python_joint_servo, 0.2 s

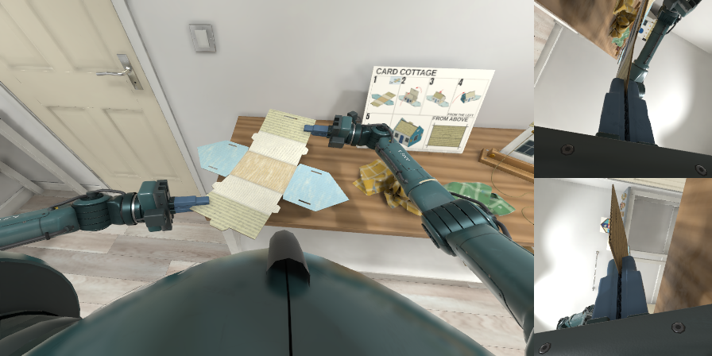R joints 51 21 -37 48 -53 68 -23, 628 -85 165, 20 98 -6, 37 -14 -92, 1. L joints 3 84 -40 124 -6 31 -18, 338 173 149, 31 -93 -20, 29 -11 95, 1. Torso joints 420. Base. Head 4 49. Camera 107 6 524, 65 5 -76, 8 -100 0
right.servo_j([0.892, 0.365, -0.646, 0.835, -0.920, 1.187, -0.406])
right.gripper.move(0.001)
left.servo_j([0.050, 1.458, -0.695, 2.164, -0.106, 0.536, -0.309])
left.gripper.move(0.001)
torso.move(0.420)
base.move(0.000, 0.000, 0.000)
head.move(0.078, 0.864)

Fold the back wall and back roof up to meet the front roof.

right.servo_j([0.917, 0.332, -0.652, 0.778, -0.946, 1.219, -0.544])
right.gripper.move(0.000)
left.servo_j([0.195, 1.459, -0.789, 2.208, -0.350, 0.450, 0.095])
left.gripper.move(0.000)
